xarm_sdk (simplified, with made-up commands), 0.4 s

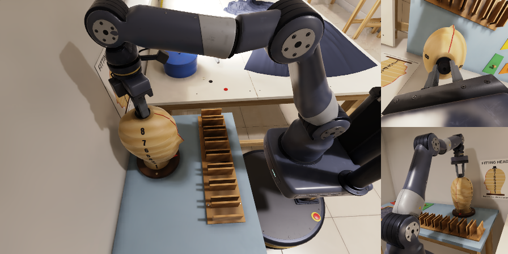R 622 11 266, 0 0 -100, -59 81 0, 28. Base. Camera 489 367 627, 0 -62 -79, -100 4 -3
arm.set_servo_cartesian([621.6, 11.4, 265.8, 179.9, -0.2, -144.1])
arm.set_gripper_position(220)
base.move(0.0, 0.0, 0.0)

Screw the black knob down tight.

arm.set_servo_cartesian([621.3, 11.6, 265.9, 179.9, -0.2, -166.3])
arm.set_gripper_position(154)
